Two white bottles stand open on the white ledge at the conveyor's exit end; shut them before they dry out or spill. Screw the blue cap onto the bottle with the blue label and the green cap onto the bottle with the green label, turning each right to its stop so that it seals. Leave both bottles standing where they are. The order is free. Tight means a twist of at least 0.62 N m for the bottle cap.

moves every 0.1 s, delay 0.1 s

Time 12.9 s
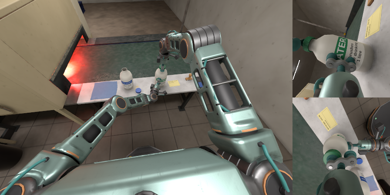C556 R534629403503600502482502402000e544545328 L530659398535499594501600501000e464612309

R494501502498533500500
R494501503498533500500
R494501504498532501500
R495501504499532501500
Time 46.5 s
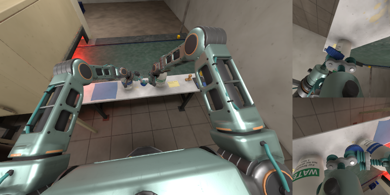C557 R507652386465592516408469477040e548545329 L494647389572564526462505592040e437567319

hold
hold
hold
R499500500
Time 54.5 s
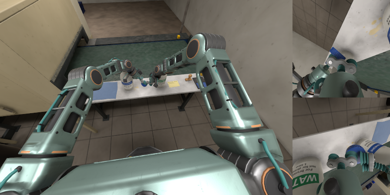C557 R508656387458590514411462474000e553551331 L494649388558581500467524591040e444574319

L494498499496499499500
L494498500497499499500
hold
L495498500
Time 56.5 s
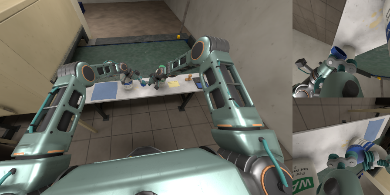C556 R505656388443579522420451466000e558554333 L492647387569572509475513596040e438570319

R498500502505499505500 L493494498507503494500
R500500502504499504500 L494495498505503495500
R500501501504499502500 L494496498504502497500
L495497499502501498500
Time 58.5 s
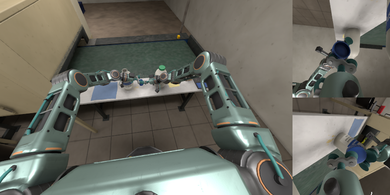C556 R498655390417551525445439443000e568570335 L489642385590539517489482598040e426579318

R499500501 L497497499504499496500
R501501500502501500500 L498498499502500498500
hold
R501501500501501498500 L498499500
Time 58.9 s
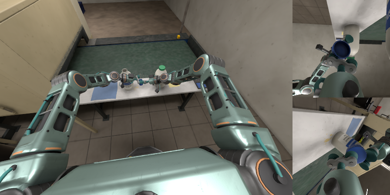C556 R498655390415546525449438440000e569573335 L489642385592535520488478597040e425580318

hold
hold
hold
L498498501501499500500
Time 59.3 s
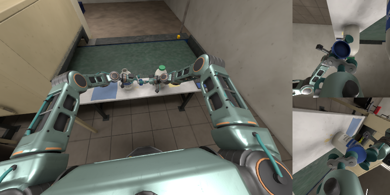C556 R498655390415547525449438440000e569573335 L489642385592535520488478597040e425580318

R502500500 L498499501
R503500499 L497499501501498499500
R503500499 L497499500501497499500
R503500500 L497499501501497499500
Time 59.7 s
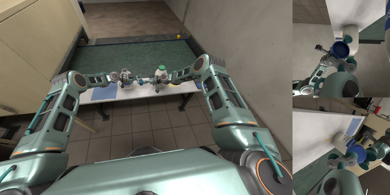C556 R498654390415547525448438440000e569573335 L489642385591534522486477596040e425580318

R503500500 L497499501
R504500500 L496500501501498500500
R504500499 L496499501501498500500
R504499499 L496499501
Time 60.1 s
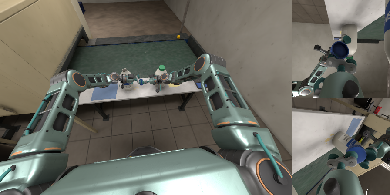C557 R499654390415547525448439440000e569572335 L489642385591533525483476595040e424579318

R504499499 L495499501
R504500500
R503500500 L496500501
R504500500
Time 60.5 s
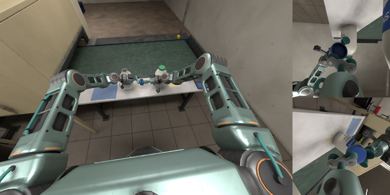C556 R500654390415547525448439440000e570572335 L488642385591533525482476595040e424579318

R504499499
R503499499 L497499500
R502499500 L498500500
R501499500
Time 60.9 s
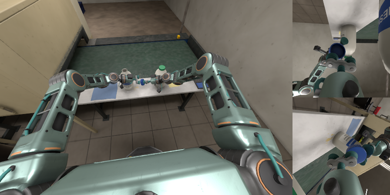C556 R501654389415547525449439440000e571571335 L487642386591533526482475595040e423579318

R501499500
L499500500
hold
hold
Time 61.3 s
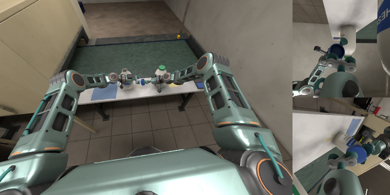C556 R502653389415547525449439440000e571571335 L487642386591533526482475595040e423579317

hold
R499502500498502493500 L495501494494497503500
R499504499496503487500 L489502488486494506500
R499506498495503481500 L482501482479490509500
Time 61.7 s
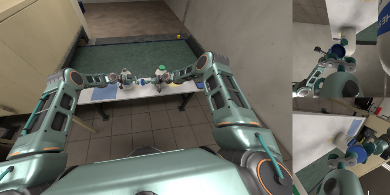C557 R502654389417551524446439442000e570570335 L485643384589537526480481596040e423577317

R499508497493503476500 L478503479475486511500
R498509499492504474500 L478504480473482512500
R498510500493505474500 L481505484472480511500
R497511501494505474500 L484505488473478510500
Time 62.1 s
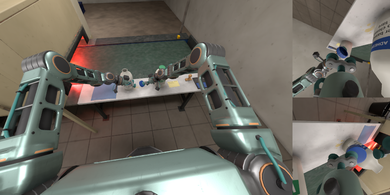C556 R501657389437575519428453450000e560560334 L477644376576559527459511590040e422558316

R497511502494505473500 L485505490474476510500
R495512502494506473500 L485505490476474509500
R494512502495506473500 L485505491478472509500
R494513502496506473500 L486505491480471509500
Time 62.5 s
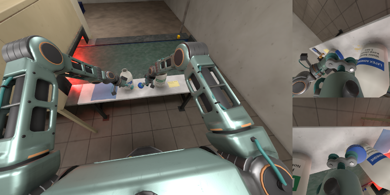C556 R500662390468594513412476459000e543558331 L470647372557577527428532561040e425546313

R494514503496505473500 L487505492481469509500
R494516503496505473500 L487506492483468509500
R493518502497505475500 L487506492486468508500
R493523501499504481500 L489504493490472507500
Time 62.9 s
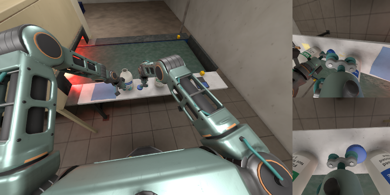C556 R498668391503600507406505467000e526569327 L464649368535590526406532513040e431539311

R493526500500502487500 L491503495492478506500
R496521499 L495502497495486504500
R498513498 L498501498498492502500
R500508499
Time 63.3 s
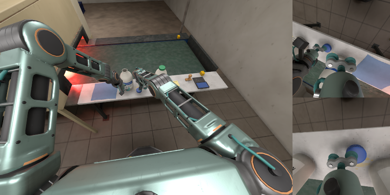C557 R495677391517599505406517469000e519589323 L461650366521594525405526483040e435536310

R500506499 L499500499
R501504500
R501503500
hold
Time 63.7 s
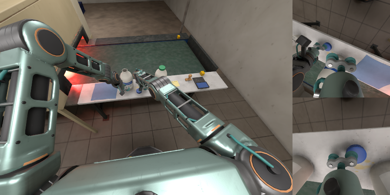C556 R495679391516599505406517469000e520593322 L461650366520595526405525482040e435536310

hold
hold
hold
R501500499501500497530
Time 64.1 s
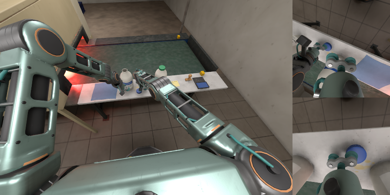C556 R495679391516599505406517469000e520593322 L461650366520595526405525482040e435536310

hold
R501498500
R501495500
R501488500 L500500500
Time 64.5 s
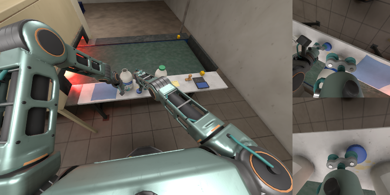C557 R495679391517598505407518470040e519593322 L461650366520595526405525482040e435536310

R502482499501500499500
R508479496503502502500
R514478492507505505500 L501500500499498500500
R521471488511508509500e518427507 L505501501496492500500
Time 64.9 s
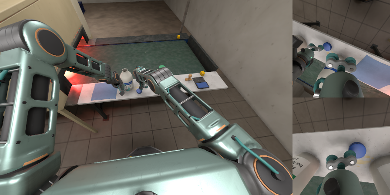C557 R498672390516598509406518472040e518581323 L461650366520595525405525482040e435536310

R527465484513511512500e535424507 L511502503493484499500
R530462482514513515500e548429505 L517503505491474498500
R533464482514515517500 L521504506489467497500
R534466484514517520500 L522506507487464498500
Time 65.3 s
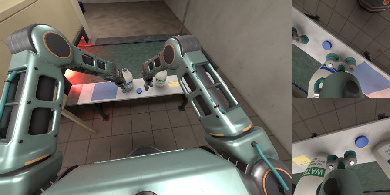C556 R509657384501596527400504491040e531550326 L466651368516597520415524453040e438539311

R535467485513518523500 L521506508488463499500
R536468485512518525500 L521509510489463500500
R536469485511517526500 L523513513489463501500
R531474488509514523500 L523519518490463502500
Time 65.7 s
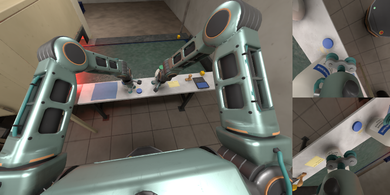C556 R524643377480585548406470514040e557532324 L475654372510599510453513413040e443547315

R524480491506511519500 L522524522491465503500
R515487495504507512500 L518525521493471503500
R508493498502503507500 L514521517495478503500
R502497499501501503500 L508513511498486503500
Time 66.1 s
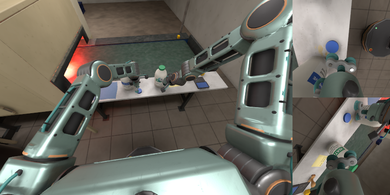C557 R533635374468574558418447523040e579528320 L483664380503600500498500400040e456567317

L505507506500492502500
R500500499
L500501501
hold
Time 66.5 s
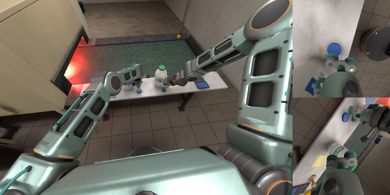C556 R533635374467574559419445523040e582528319 L485667382501600499508499400040e463578316

hold
hold
Re500502496 L500510500
L500521501
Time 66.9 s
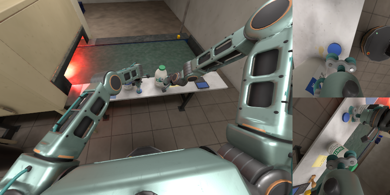C556 R533635374467574559419445523040e582528319 L485667382501600500508499400040e463578316

L500525501
L499521501
L500516500
L500511500500500500460
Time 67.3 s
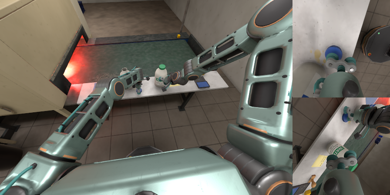C557 R533633374467574559419445523040e582526318 L485675383501600499508499400040e465586315

L500507500
L500505500
L500502500
hold
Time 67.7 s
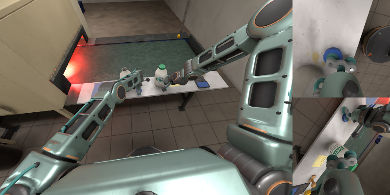C556 R533633374467574559419445523040e582526318 L485677383501600499508499400000e466590314

hold
hold
hold
L499500497
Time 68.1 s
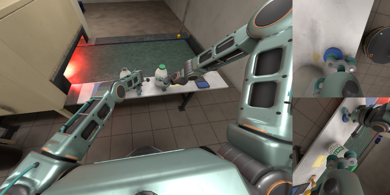C556 R533633374467574559419445523040e582526318 L485677383501600502508502400000e466589315

hold
L499499497
hold
hold
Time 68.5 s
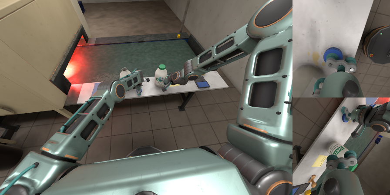C556 R533633374467574559419445523040e582526318 L485677383501600502508502400000e465589315

hold
L499488498
L499475498
L498461498497499499500
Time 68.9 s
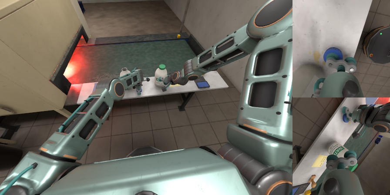C557 R533633374467574559419445523040e582526318 L485674383501600502508502400000e465587315

R498500500500500501500 L498453498497497499500
R488503500503503505500 L496448498496494500500
R476508501506505509500 L495448498496490500500
R463513502508507515500 L494449499496486500500
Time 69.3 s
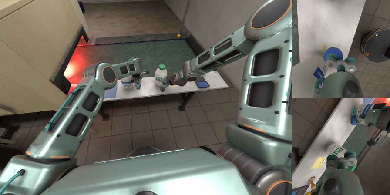C556 R530634374465570562423441523040e581528320 L484655383501600502514502401000e460569317

R453516503510509520500 L492450499497484500500
R449518503511509522500 L492450499497483500500
R449518503512508523500 L491450500497481499500
R450519503511507523500 L487452504497477499500
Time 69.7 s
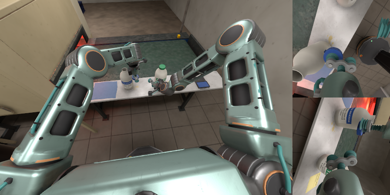C556 R511641375456550575445419521040e575543329 L482633382501600502537502407000e457553315

R451522503510505522500 L482457510497473499500
R451524504510504521500 L473470520497468499500
R452526504509503520500 L468485527497466498500
R452527506508502519500 L470496528497471498500
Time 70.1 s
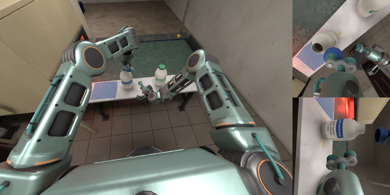C556 R490650377451524584474404512040e560569336 L473617389501600502572501431000e457549314

R453525507508501518500 L477501523498478499500
R462517511506500513500 L485502514499486499500
R472509515504500508500 L491502506499492498500
R484503514 L496504502
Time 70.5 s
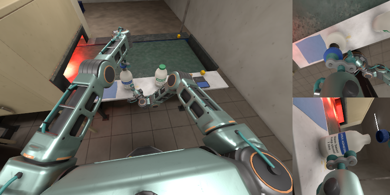C557 R473659381449505586496400503040e543592332 L464617397500600502589501455000e460564316

R493501509 L499507500499499497500
R498500505 L500507500
L500506499498500496500
L500503499
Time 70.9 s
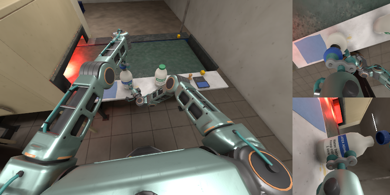C557 R470660384449503586497400502040e541596330 L464619397500600502590500456000e459567317

hold
hold
hold
hold
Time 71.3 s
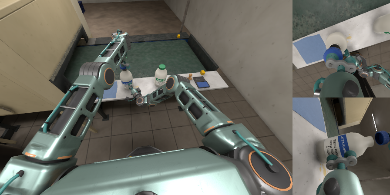C556 R470660384449503586497400502040e541596330 L464620397501600501590499456000e459568317

hold
hold
hold
hold
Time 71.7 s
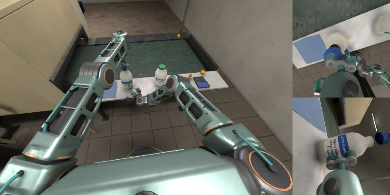C556 R470660384449503586497400502040e542596330 L464620397501600501590499456000e459567317

L501500500
hold
hold
hold
